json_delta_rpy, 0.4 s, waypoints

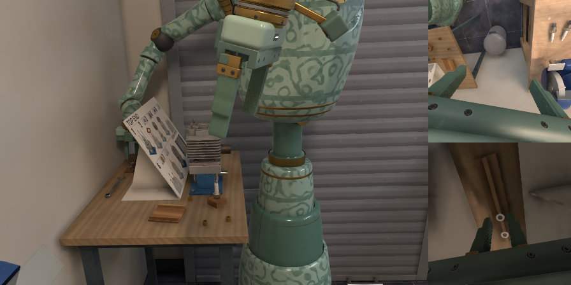R 368 -494 43, 7 -5 -100, -80 60 -8, 27. L 545 389 387, 13 -23 -96, 87 50 0, 110. Base. Camera 814 712 485, -55 -78 -31, -81 59 -4

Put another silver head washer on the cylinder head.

{"right": {"position": {"x": 1.8, "y": 1.3, "z": -18.6}, "rotation": {"roll": 0.1, "pitch": -0.1, "yaw": 0.6}}, "left": {"position": {"x": 0.2, "y": 0.0, "z": -0.2}}, "base": {"forward": 0.0, "left": -0.1, "turn_left": 0.0}}
